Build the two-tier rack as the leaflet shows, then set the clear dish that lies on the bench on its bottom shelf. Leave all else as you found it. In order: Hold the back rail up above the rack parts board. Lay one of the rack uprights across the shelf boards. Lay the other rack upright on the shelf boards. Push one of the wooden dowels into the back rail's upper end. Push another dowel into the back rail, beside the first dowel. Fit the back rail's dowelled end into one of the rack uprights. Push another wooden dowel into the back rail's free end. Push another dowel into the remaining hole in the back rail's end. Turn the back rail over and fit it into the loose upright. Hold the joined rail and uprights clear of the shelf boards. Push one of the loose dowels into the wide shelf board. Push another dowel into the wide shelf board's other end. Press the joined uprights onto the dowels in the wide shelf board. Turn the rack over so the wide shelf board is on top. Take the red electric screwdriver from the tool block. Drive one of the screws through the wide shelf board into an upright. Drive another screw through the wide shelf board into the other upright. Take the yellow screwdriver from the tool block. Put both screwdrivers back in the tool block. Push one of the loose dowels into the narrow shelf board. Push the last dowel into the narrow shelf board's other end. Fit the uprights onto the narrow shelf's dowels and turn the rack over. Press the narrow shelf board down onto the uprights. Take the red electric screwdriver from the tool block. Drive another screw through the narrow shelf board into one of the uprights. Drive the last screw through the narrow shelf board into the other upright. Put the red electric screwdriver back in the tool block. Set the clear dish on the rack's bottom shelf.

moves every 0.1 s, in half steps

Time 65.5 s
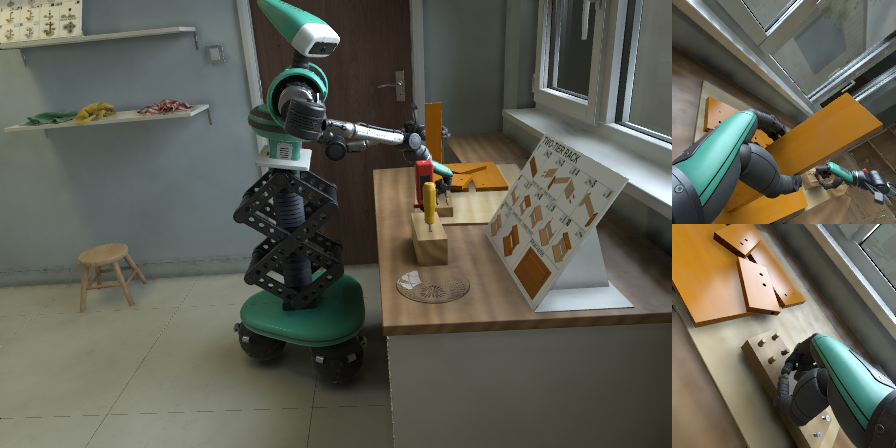C520 R572619626500600500594500535000t517535606i519555608m506543569r490541561l478540556e478542582 L589590725477501403403500523054t515489624i523420625m506420625r490457556l478458551e493606780

R500476500
R497468500
R499456506
R503444513500498500500
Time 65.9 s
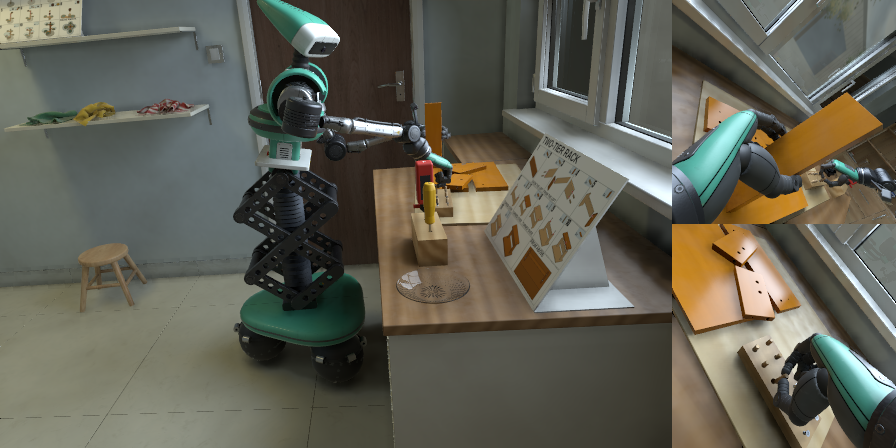C520 R572612626500600500594500535000t517535606i519555608m506543569r490541561l479540555e476541582 L589590725477501403403500523054t515489624i523420625m506420625r490457556l478458551e493606780

R509442537500496500500
R513444561500494500500
R516444580502492499500
R518444586502490499500e556502512
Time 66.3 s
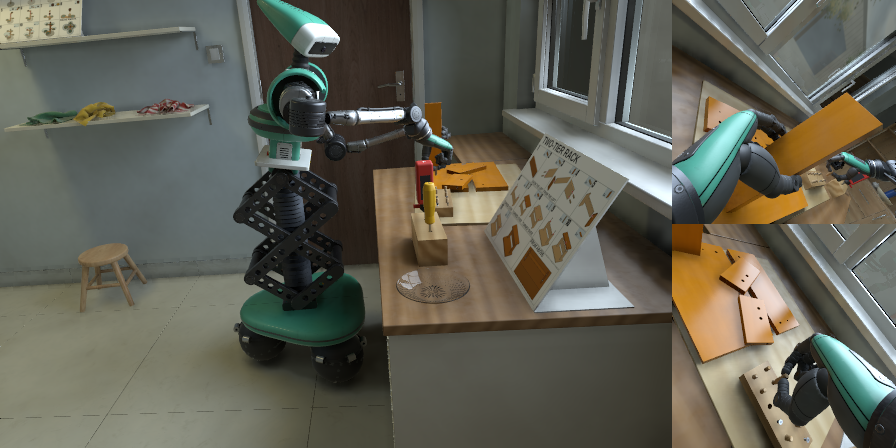C520 R575600638501600500592499539000t517535606i519555608m506543569r490541561l479540555e481542582 L589590725477501403403500523054t515489624i523420625m506420625r490457556l478458551e493606780

R519444590502490499500
R521442591502490499500
R519446590502490499500
R519444590500492497500
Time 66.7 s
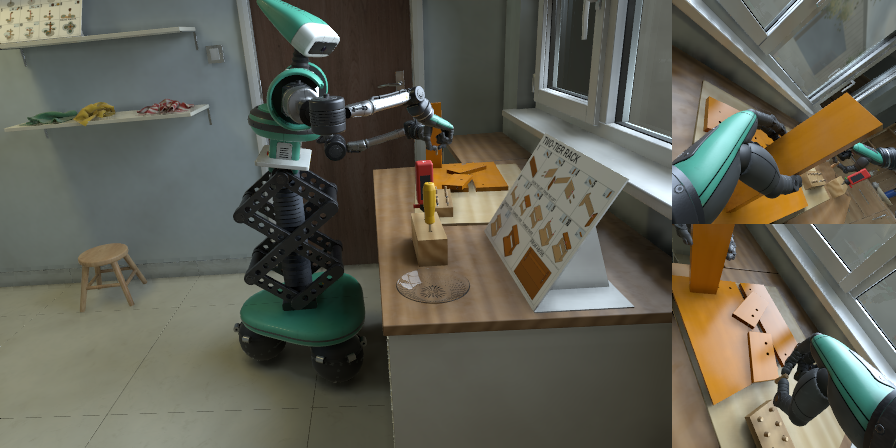C520 R579588657502600501589498546000t517535606i519555608m506543569r490541561l479540555e495542586 L589590725477501403403500523054t515489624i523420625m506420625r490457556l478458551e493606780

R519444590500492497500
R519444590502490499500e574488541
R519442587502490499500e569482544
R517444589502490499500e567482549
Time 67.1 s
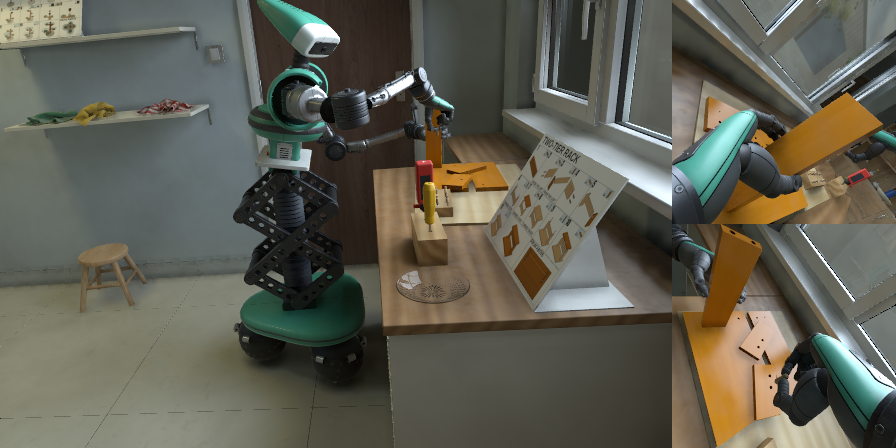C520 R584577676503600502586497552000t517535606i519555608m506543569r490541561l479540555e511540594 L589590725477501403403500523054t515489624i523420625m506420625r490457556l478458551e493606780

R519444590502490496500
R519446590502490496500
R519442587503492497500
R518446586502492499500
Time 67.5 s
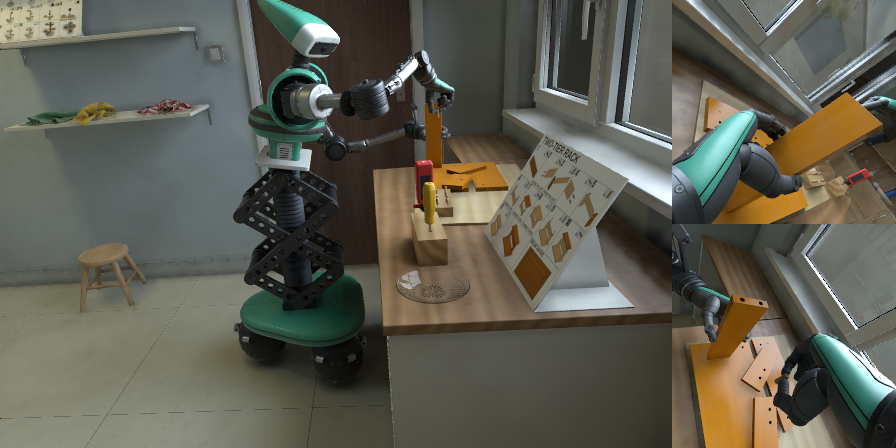C520 R588565695504600503582495557000t517535606i519555608m506543569r490541561l479540555e524536607 L589590725477501403403500523054t515489624i523420625m506420625r490457556l478458551e493606780

R517448581500492497500
R515452576500492497500e536472561
R513456567502492499500e529472559
R512460560502494499500e525474557
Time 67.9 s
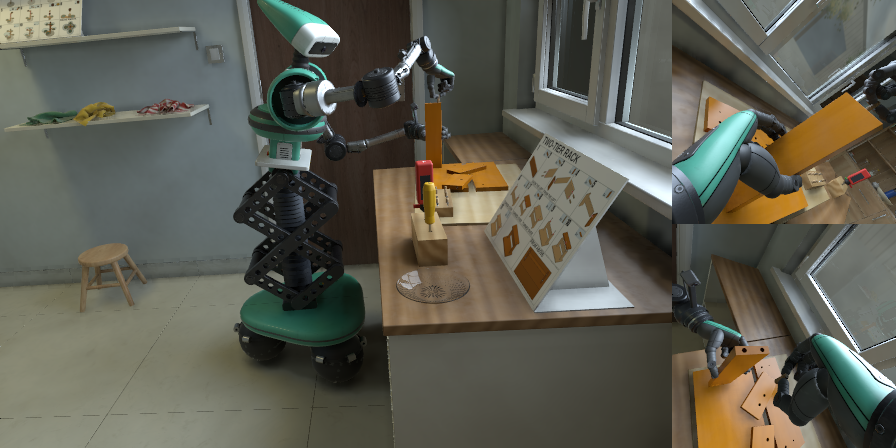C520 R591555711504600503578494562000t517535606i519555608m506543569r490541561l479540555e533531621 L589590725477501403403500523054t515489624i523420625m506420625r490457556l478458551e493606780

R511468555502494499500
R509478549502494499500
R508496535t501502500i501497498 Lt501469494i500515498
R504516515
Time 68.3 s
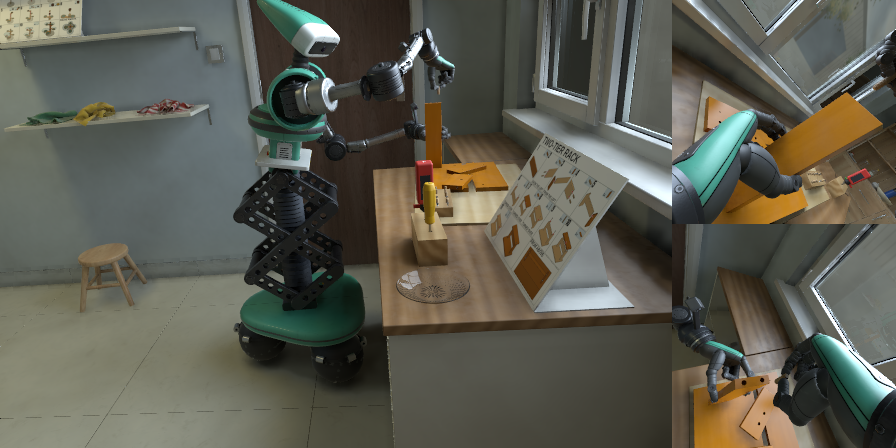C520 R594550721505600504576494565000t517535606i519555608m506543569r490541561l479540555e537528630 L589590725477501403403500523054t515489624i523420625m506420625r490457556l478458551e493606780

R500520503500500497500
R499510498
hold
R500500500
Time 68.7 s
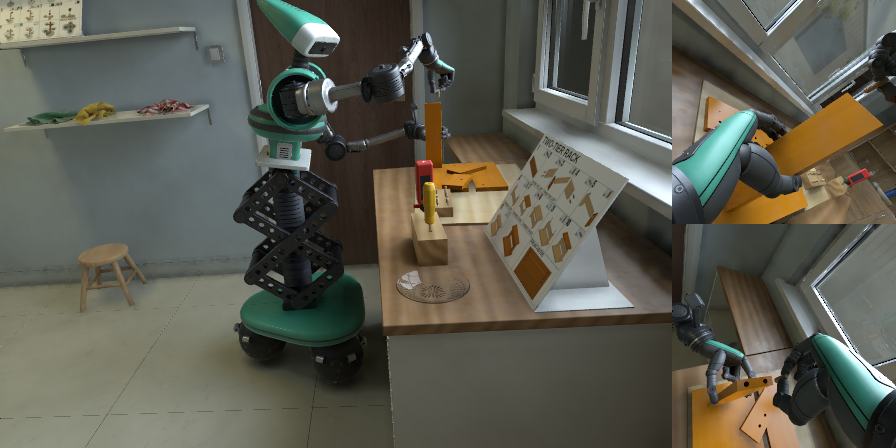C520 R594553722506600504575493565000t518535606i519554607m506543569r490541561l479540555e537529630 L589590725477501403403500523054t515489624i524420625m506420625r490457556l478458551e493606780

hold
R494506505499500506500
R486516511500500513500
R488518510500500513500
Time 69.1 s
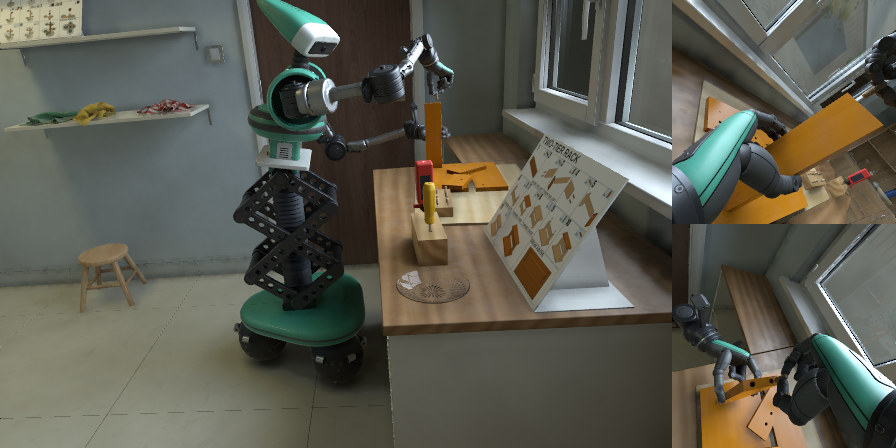C520 R592555723500600504576497565000t518535606i519554607m506543569r490541561l479540555e537530631 L589590725477501403403500523054t515489624i524420625m506420626r490457556l478458551e493606780

R494514505
R501510502
R504508499
R504508499
